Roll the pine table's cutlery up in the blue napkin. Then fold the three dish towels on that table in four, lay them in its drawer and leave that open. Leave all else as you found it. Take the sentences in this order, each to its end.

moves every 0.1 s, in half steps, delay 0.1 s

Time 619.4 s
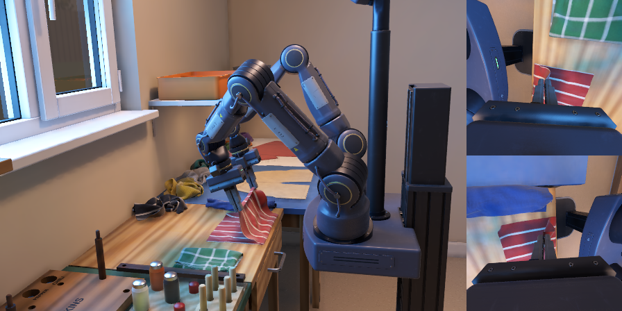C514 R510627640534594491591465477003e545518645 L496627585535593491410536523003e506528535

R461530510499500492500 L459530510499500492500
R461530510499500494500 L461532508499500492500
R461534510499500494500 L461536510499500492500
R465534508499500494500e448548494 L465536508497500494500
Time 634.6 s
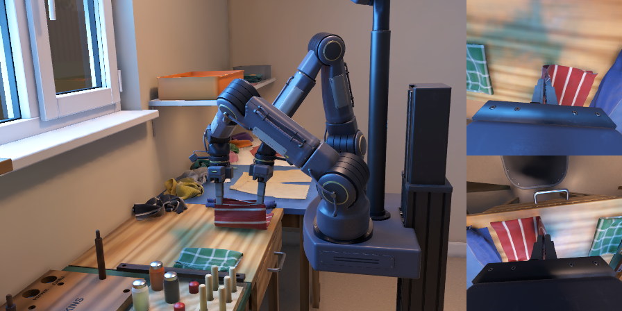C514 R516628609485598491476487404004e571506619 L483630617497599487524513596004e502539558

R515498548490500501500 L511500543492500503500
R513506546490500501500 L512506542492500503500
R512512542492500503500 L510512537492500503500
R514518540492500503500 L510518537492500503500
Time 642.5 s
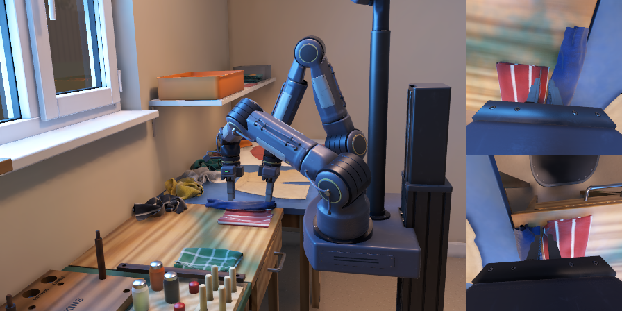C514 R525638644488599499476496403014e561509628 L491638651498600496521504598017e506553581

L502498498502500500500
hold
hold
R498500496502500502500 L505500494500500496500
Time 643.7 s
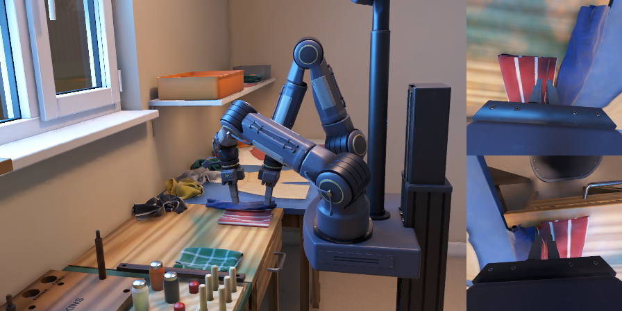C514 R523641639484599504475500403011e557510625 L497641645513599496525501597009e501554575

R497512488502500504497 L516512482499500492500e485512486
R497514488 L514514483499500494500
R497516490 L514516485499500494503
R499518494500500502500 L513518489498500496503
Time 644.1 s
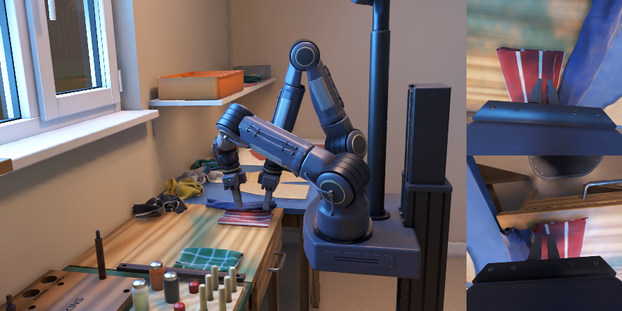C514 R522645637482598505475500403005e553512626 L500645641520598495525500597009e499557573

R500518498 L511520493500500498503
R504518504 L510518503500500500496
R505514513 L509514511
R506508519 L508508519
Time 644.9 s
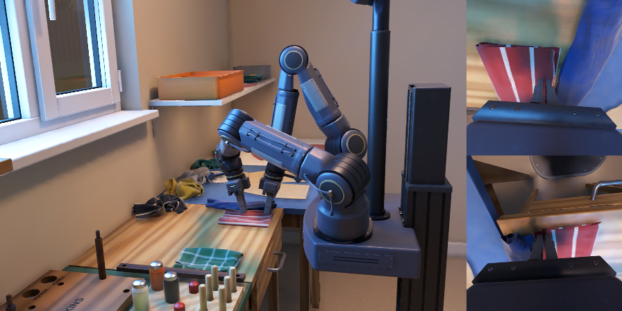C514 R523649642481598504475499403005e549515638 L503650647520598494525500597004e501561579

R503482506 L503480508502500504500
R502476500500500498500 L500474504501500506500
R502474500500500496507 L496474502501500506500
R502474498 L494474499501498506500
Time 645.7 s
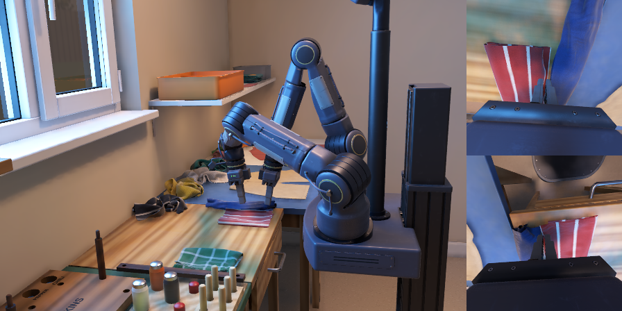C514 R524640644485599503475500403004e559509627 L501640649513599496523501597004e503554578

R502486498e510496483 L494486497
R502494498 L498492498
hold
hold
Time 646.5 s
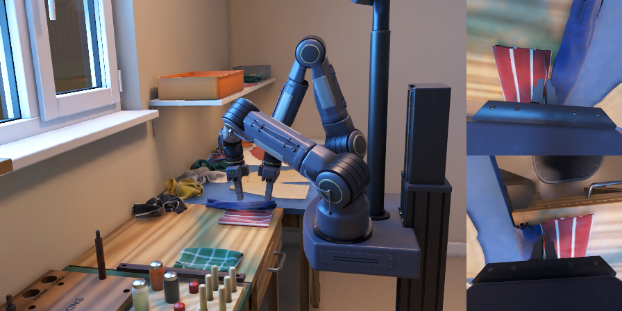C514 R523638644485599503475500403004e558509625 L498638649510599497522501598004e501553578

L496502500500498500500 B532500500
B525500500
L504496498
hold
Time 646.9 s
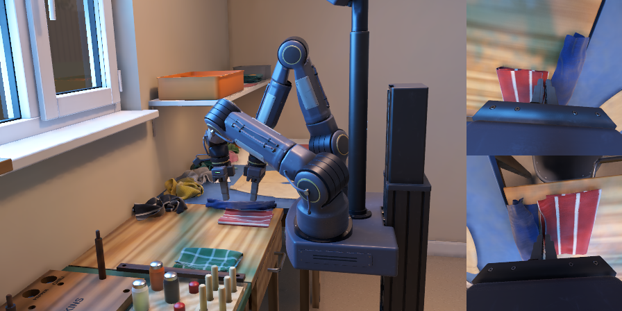C514 R511639647486599503475500403004e548509628 L487639652511599497521501598004e491552581

hold
hold
hold
hold
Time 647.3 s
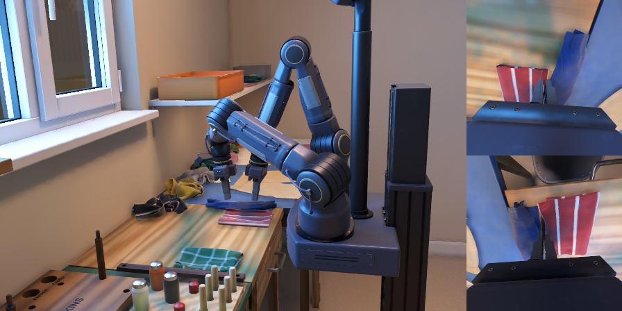C514 R512638647486599503475500403004e548509628 L488638652511599497521501598004e492553581

hold
R502494500 L493492491500494502500
R500488500500498500504 L480484482500484504504
R500482502500496500500 L467476470499476506500
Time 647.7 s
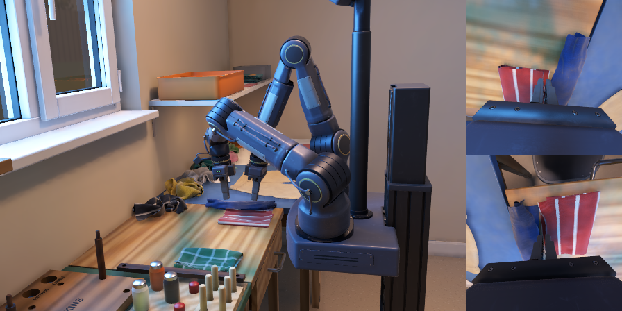C514 R512637647486599503475500403004e550508628 L486637650509600497515501599004e492551579

R502478502502494498500 L462472466499470508500
R500476504502494498500 L458470465499468508500
R498478504502494500503 L456472465501466508503
R498480504500494500500 L457476467501466508500
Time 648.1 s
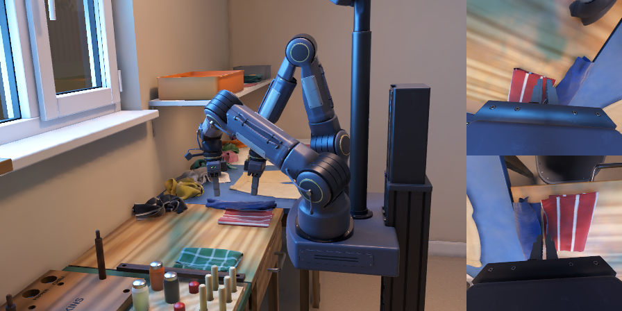C514 R512633648486599503480501402008e554507626 L476631643504600499491501600010e491545572

R498480502500494500500 L461482472501468506500
R498482502502494500500 L461488474501468506500
R498486502502494500500 L462492478501466506500
R496486504502494500500 L462496480501466506500
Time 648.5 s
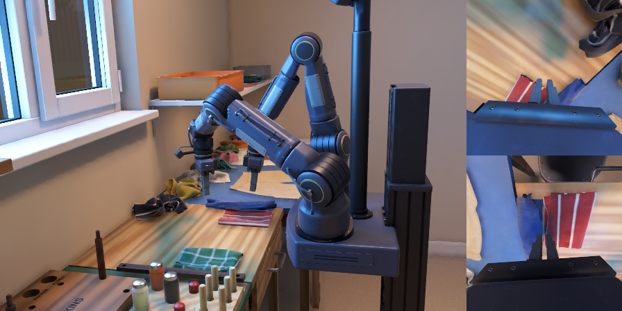C514 R511629649486599503484501401008e558506625 L468628637499600500467499594010e491541568

R494486503502494500505 L460498480504466504503
R494488501500494500500 L462498480504468504500
R494488501500492500503 L462498480504466504504
R496490504502494500500 L464500482506468503500
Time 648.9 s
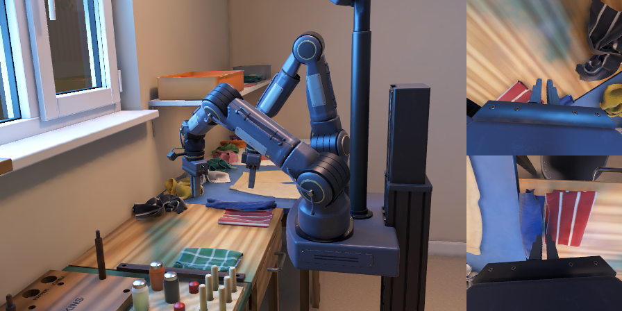C514 R509627650486599503489502401013e559506626 L459628633496600502444496583013e490541565

R494490503502494500500 L464500482506468503500
R492490501502494500500 L464500482506466503500
R492490503502494500500 L464500482508466503500
R492490503502492500500 L464498484508468501500
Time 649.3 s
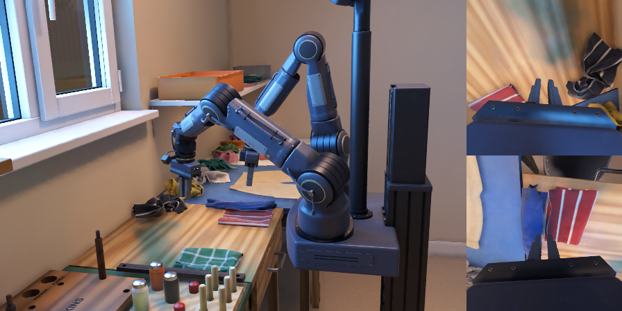C514 R507625651486599504494503400011e560506626 L450628630493600506425491566014e489540562

R492490503502492502500 L464498484508466501504
R490492503502492502500 L465500488508466501500
R490492503500494502503 L465500488508468501500
R490492503500494500500 L467502490508468501500
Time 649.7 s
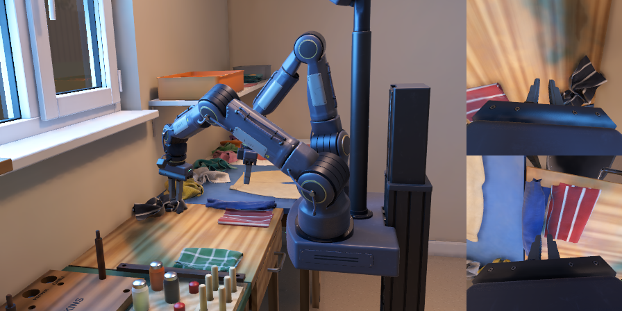C514 R505623652485599504500504400011e560505627 L442629627491599510411488544018e488541561

R490490503502492500504 L467500492510466501500
R490492503502492502500 L468500497510468499500
R488492503502492502504 L468500497510468499500
R488492503502490502500 L468500500512466499503
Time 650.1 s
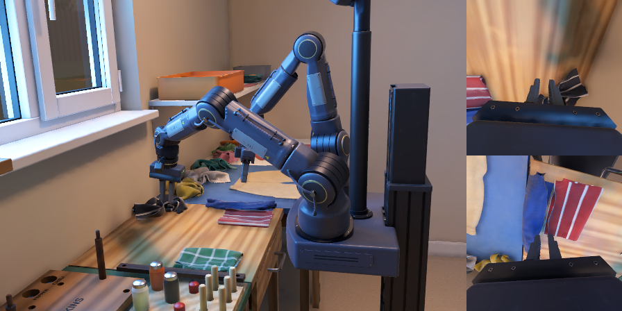C514 R502622652484599504505505400016e560505628 L435629626489598514403486520018e486543560

R488492503502490500500 L469502505512466499500
R488492503502492502500 L471504505512466499500
R486492502504490502503 L471506507512468499500
R484490502504490502500 L471508507512468499500
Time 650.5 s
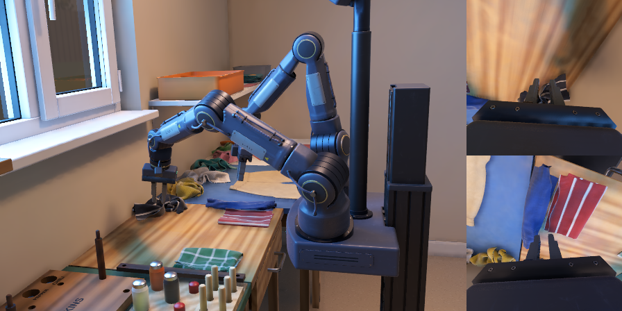C514 R499620653482598504513507401019e559505629 L428630627485597520401486493021e485545560

R484492502504488502500 L471514507512468499500
R484492502504488504500 L471518505514468500500
R482492502504488504503 L471518507516468500500
R480492502504488504500 L471522507516468500503
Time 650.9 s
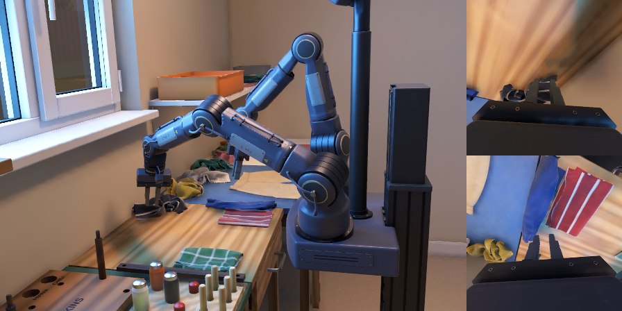C514 R495619654479598505521510403022e559506630 L421634629480595526406489468021e483549562

R480492502504488504500 L473524507516468498500
R478492502504486504500 L473526507518468498500
R480494502504488504500 L475522507518470498500
R484494500504490502500 L479520506514476498500
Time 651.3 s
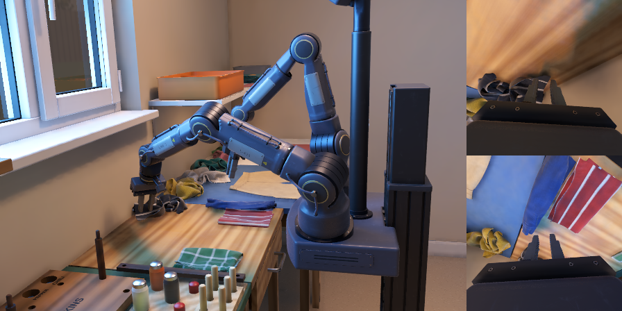C514 R490617655476597506530513406022e557506632 L415640631475591532416497446024e481554562

R488496501504492502503e491502493 L485514504510482499500
L494506501506490501500
R500498498 L500500500
hold
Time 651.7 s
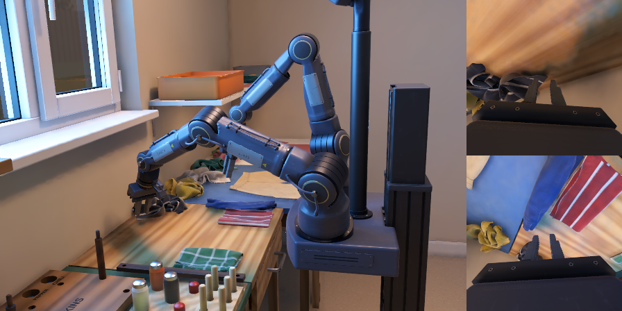C514 R488617655475597506533515407025e556506631 L413642632473590535421500438024e480555563

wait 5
L502498500
hold
L504498500
hold
hold
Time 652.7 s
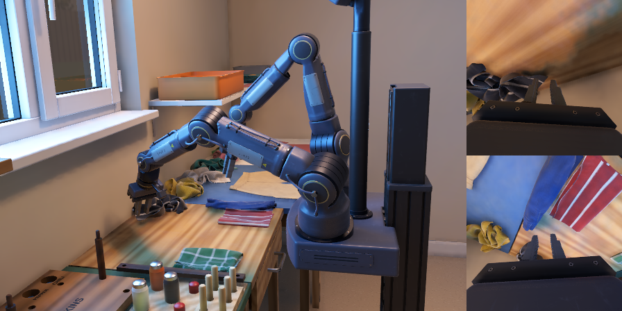C514 R488617655475597506533515407025e556506631 L413642632473590535421500439024e481555563

L500498500
L498500502
L495502506502500502500
L493504507
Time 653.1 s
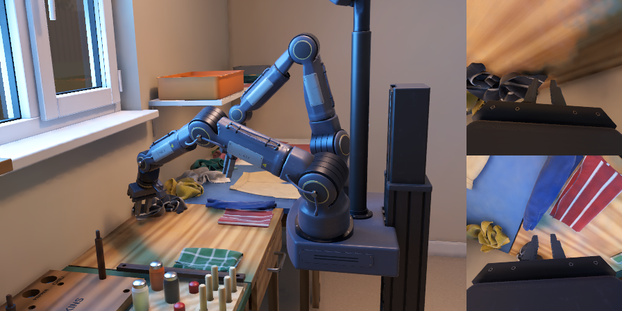C514 R488617655475597506533515407025e556506631 L412642633472589535421500439024e480556563

L493504505504500502500
L495504506
L495504506502500502500
L495504508502500502500
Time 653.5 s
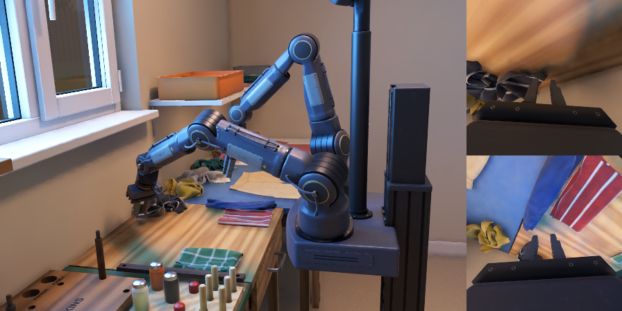C514 R488617655475597506533515407025e556506631 L411643634471588537421500439024e480559564

L495506506
L497506506502500500500
L497506506
L497506506502500502500
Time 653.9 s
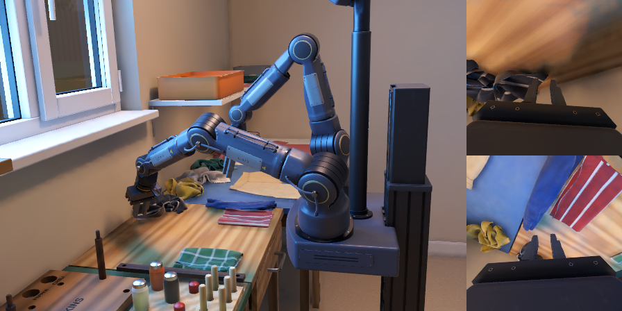C514 R488617655475597506533515407025e556506631 L409645636471588538421500439024e479561565

L498508504
L500508502
L500508502
L500508504
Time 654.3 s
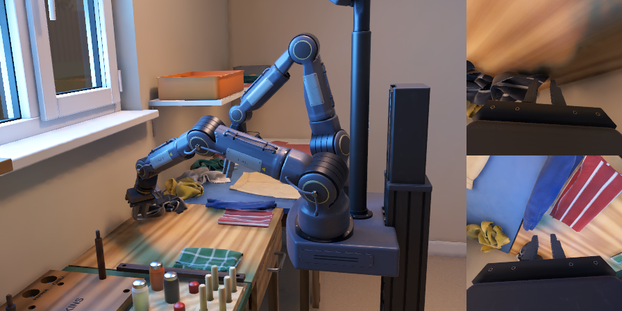C514 R488617655475597506533515407025e556506631 L409647637470588538421500439024e479563566

L500508504
L500508504
L500508502
hold
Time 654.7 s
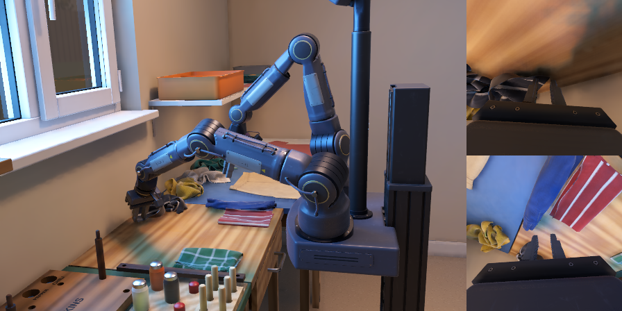C514 R488617655475597506533515407025e556506631 L408649638470588538421500439024e479565567

hold
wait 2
L506500501
L510500501
hold
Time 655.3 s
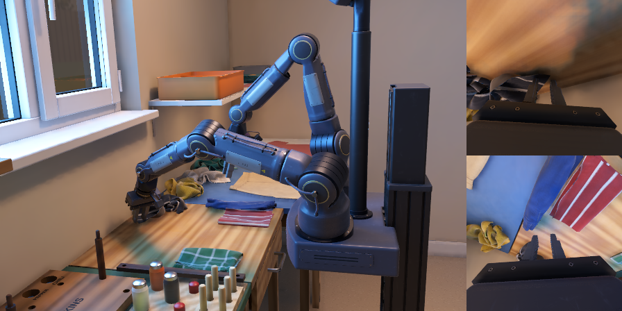C514 R488617655475597506533515407025e556506631 L409650638470588538421500439024e479565567

hold
hold
L502500500
L502502500
L502504500
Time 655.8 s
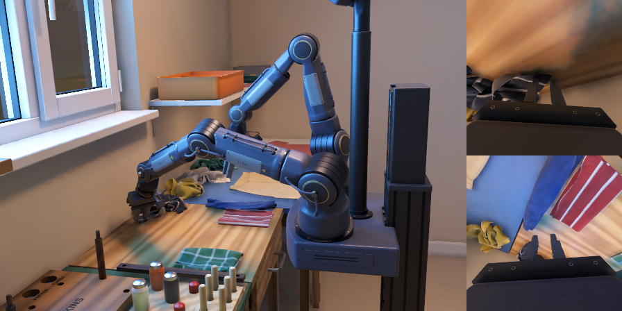C514 R488617655475597506533515407025e556506631 L409650638470587538421500439024e479565567

L502504498
L502506498500500500494
hold
hold
hold
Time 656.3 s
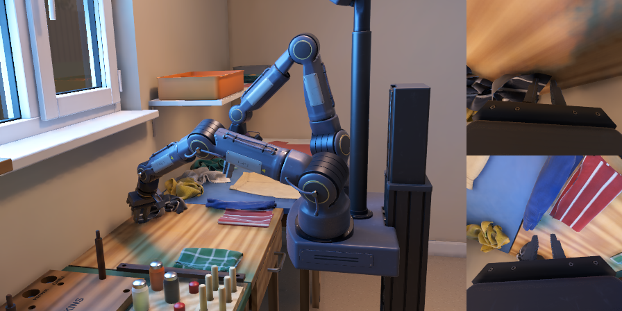C514 R488617655475597506533515407025e556506631 L409650638470587539421500439021e479565567

hold
hold
L502504496500500500497
hold
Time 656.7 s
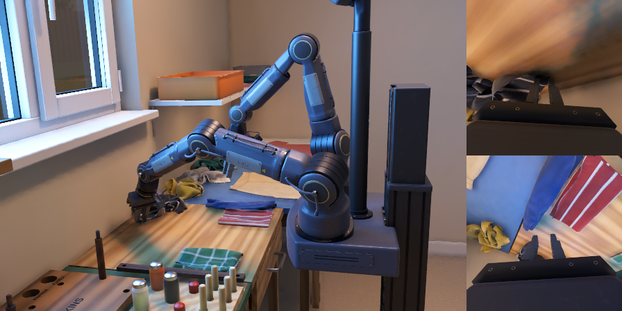C514 R488617655475597506533515407025e556506631 L409650638470587539421500439015e479565567

hold
hold
L502506498498500500495
hold
hold
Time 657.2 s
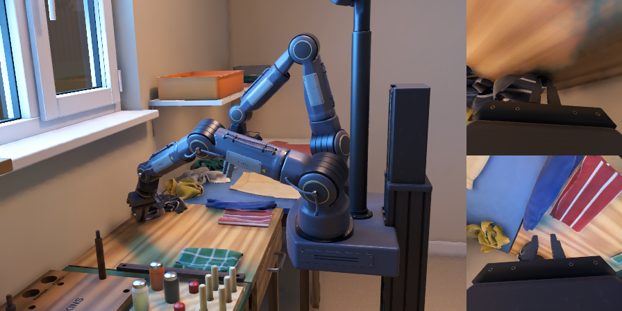C514 R488617655475597506533515407025e556506631 L409650638470587539421500439010e479565567

hold
L500506496500500500495
L500504496500500500495
hold
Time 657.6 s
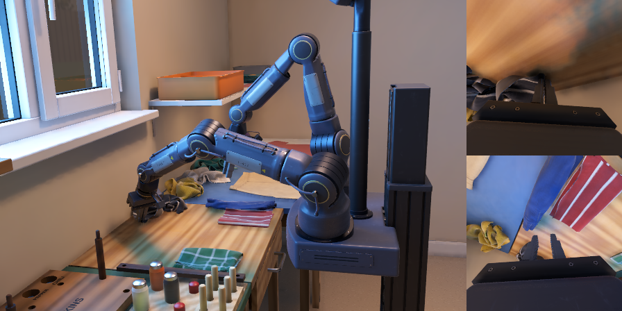C514 R488617655475597506533515407025e556506631 L409650638470587539421500439002e479565567

L502506498
hold
hold
L502504498
hold
hold
hold
L502506498
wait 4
L502504498
hold
hold
hold
L502506498
hold
hold
hold
L502504498
hold
hold
L502506498
hold
hold
L502504498
hold
hold
L502506498
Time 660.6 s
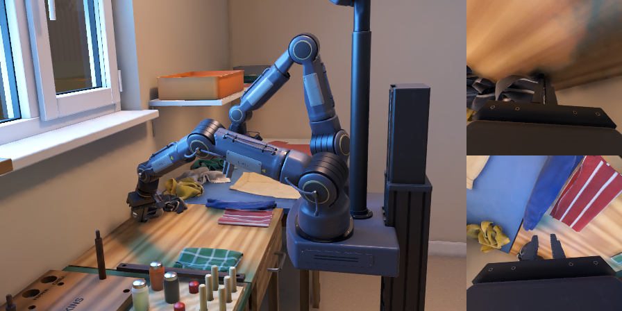C514 R488617655475597506533515407025e556506631 L409650638470587539421500439002e479565567

hold
hold
L502504498
hold
hold
L502506498
hold
hold
L502504498
hold
hold
L502506498
hold
hold
L502504498
hold
L502506498
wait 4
L505492494
